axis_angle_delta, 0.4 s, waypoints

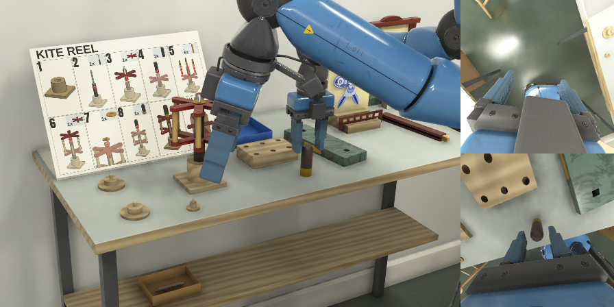R 386 -419 74, 0 0 -100, -94 -35 0, 46. L 561 171 299, 26 -4 -97, -14 -99 0, 94. Base. Camera 525 1033 675, 2 -92 -40, -100 -3 1

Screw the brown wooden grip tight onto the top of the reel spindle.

right position: 0.0 0.0 -3.6; rotation: -0.59 -0.80 -0.13 0.2
left position: 0.0 0.0 0.0
base: 0.0 0.0 0.0
